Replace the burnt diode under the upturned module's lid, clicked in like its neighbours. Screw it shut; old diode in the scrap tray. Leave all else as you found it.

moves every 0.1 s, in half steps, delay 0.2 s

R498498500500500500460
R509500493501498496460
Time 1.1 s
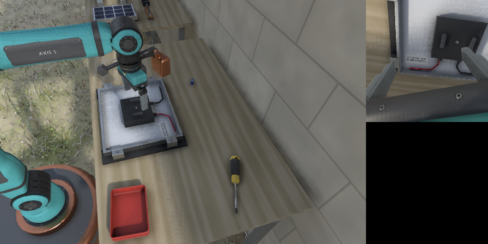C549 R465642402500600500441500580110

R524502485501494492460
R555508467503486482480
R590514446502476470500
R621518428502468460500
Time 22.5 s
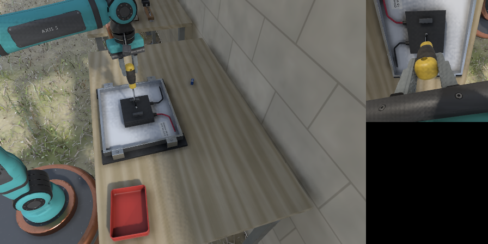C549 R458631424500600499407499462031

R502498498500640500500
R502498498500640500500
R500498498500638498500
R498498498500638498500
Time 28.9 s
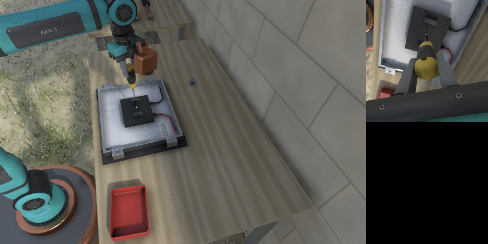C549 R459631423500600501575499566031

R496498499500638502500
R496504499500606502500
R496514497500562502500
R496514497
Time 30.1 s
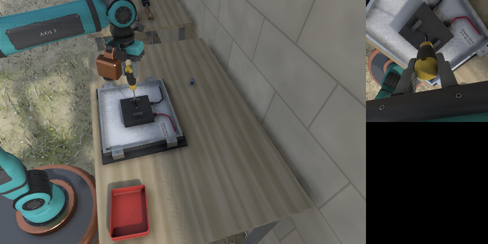C549 R458632423501600500596499473031

R500502500500364500500
R500502500500360500500
R500502500500358500500
R500502502500358500500
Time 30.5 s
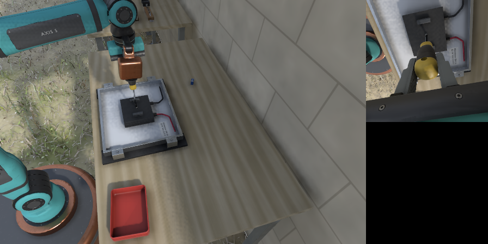C549 R459632423500600501591499541031

R498504502500360500500
R498504502500360500500
R498504502500360500500
R498504502500358502500
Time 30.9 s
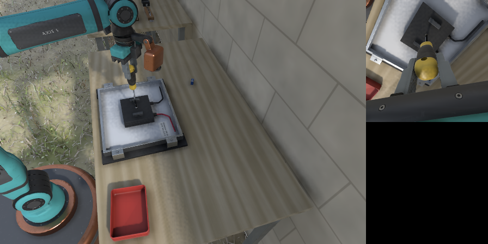C549 R459632423500600500542500591031

R498504502500358502500
R496504501500358502500
R496504499500358502500
R496504499500358502500
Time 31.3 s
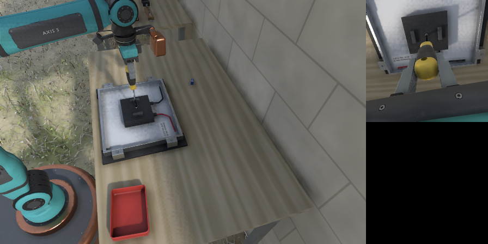C549 R459632424500600500463500593031

R496504499500360502500
R496504499500360502500
R496504497500360500500
R496504497500358500500
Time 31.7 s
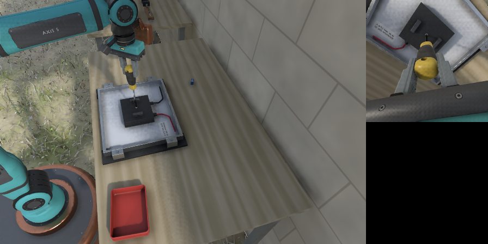C549 R459632424500600500404500527031

R496504497500358500500
R496504497500358500500
R496504497498358500500
R496502497500364500500
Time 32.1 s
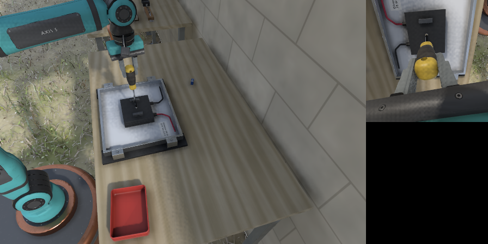C549 R458632424500600500415500448031

R498496498500400502500
R498486498500448502500
R498484500500518500500
R498484500500578500500
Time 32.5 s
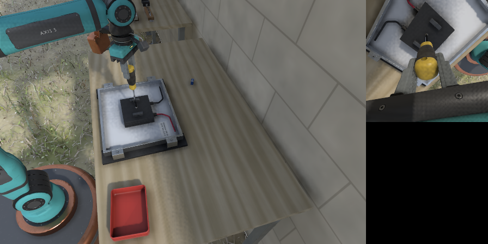C549 R458632424500600500468500405031

R500492500500618500500
R500496500500634500500
R500498500500638500500
R500496500500638498500
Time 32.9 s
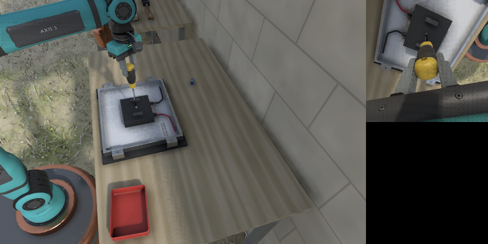C549 R458630424500600499431499427031

R500496500500638498500
R500498500500638498500
R500498500500640500500
R500498498500640500500
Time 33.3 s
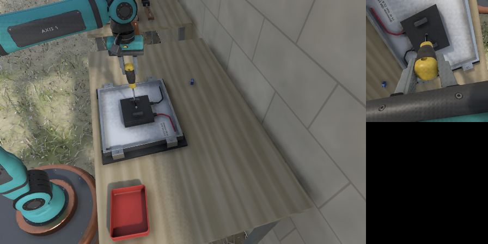C549 R458630424500600499400500500031

R500498498500638500500
R500498498500638498500
R500498498500638498500
R499496496500638500500
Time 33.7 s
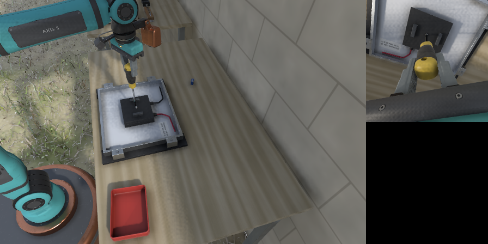C549 R459631424499600500432499573031

R499496496500638500500
R499498496498638500500
R499498496498640500500
R496498497500640500500
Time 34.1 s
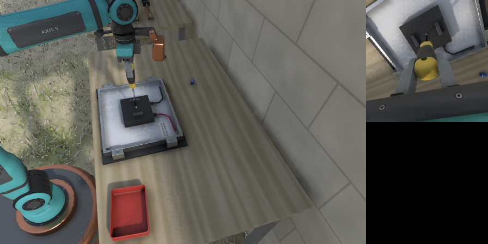C549 R459630423500600501506499600031

R496498497500640500500
R496498497500638500500
R496498497500638500500
R496498499500638500500
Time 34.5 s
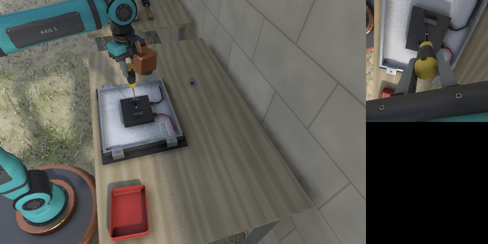C549 R459631423500600501577499564031

R494498499500636500500
R496504499500602500500
R496514499
R498514500500486502500
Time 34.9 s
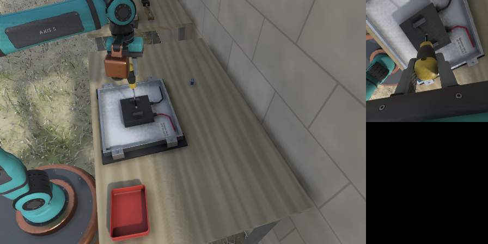C549 R458631423501600500599499489031

R500508498500426502500
R500504498500384502500
R500504500500366500500
R500504500500360500500
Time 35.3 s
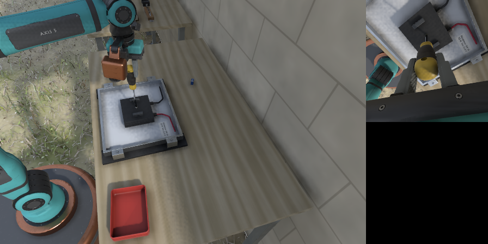C549 R459632423501600500600499499031

R500504502500360500500
R500504502500360502500
R500504502500360502500
R498504502500358502500
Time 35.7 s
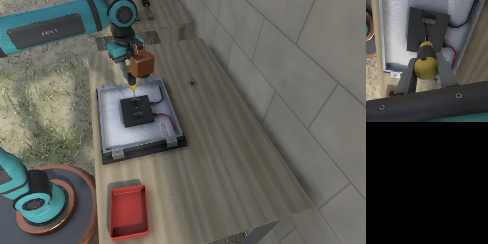C549 R459632423500600501577499564031

R498504502500358500500
R496504501500358500500
R496504499500360502500
R496504499500360502500
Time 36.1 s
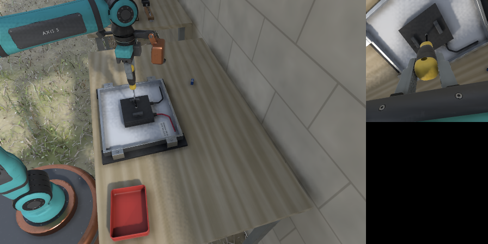C549 R459632424500600500496500600031

R496504499500360502500
R496504499500358502500
R496504499500358502500
R496504499500358502500
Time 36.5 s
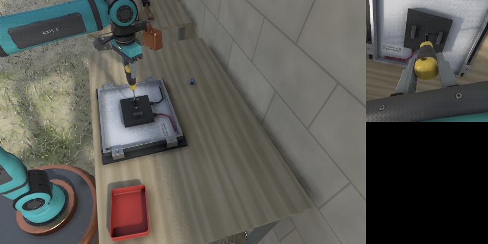C549 R459632424500600500432500573031

R496504499500360502500
R496504499500360502500
R496504497500360502500
R496504497500358502500
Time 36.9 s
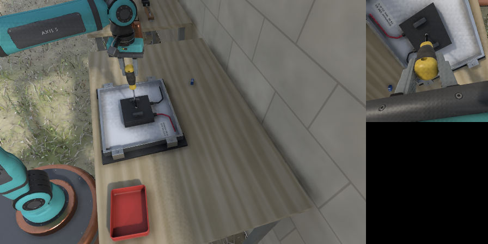C549 R458632424500600500400500490031

R496504497500358500500
R496504497500360500500
R496504497500392500500
R498504498500436502500
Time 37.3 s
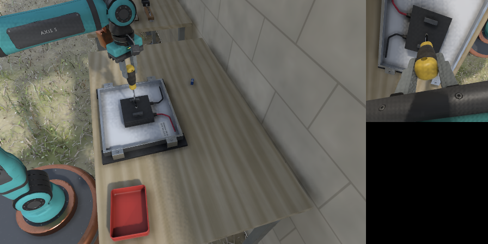C549 R458632424500600500431500427031

hold
hold
hold
R498504498500498500500
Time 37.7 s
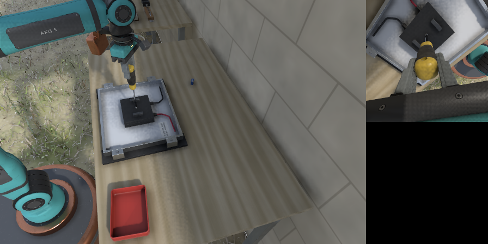C549 R458632424500600500472500404031

hold
hold
R498496500
R498488500500506500500
R498484500500544500500
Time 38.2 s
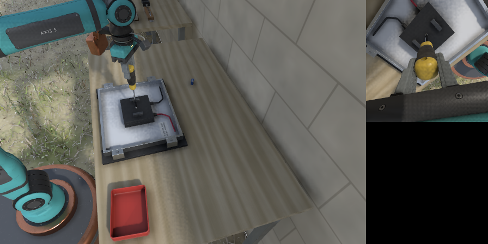C549 R458632424501600500473500404031

R498486500500588500500
R500492500500622500500
R500496502500634500500
R500496500500638500500
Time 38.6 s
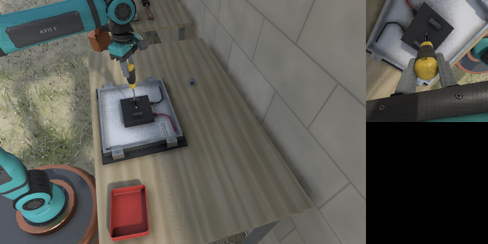C549 R458631424500600499453500412031

R500496500500638500500
R500498500500638498500
R502498500500638498500
R500498498500640498500
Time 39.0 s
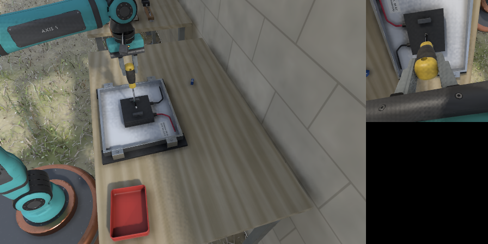C549 R458630424499600499404499472031

R500496498500640500500
R500498498500640500500
R500498498500638500500
R498498498500638500500
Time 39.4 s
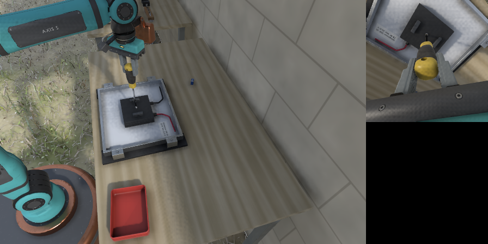C549 R459630424499600500409500542031

R499498496500638500500
R499496496498638500500
R499498496498638500500
R498498498498638500500
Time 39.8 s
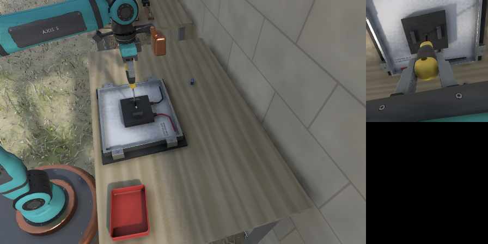C549 R459631424499600501478499598031

R496498497500638500500
R496498497500640500500
R496498497500640500500
R496498497498640500500
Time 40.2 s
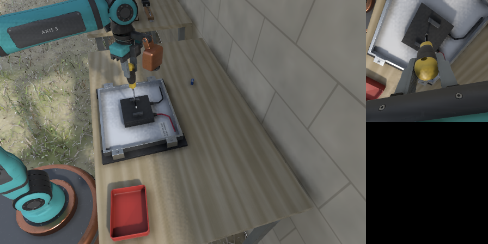C549 R459631423500600501555499583031

R496498497498638500500
R494498499500634500500
R496506499500598500500
R496514499500548500500
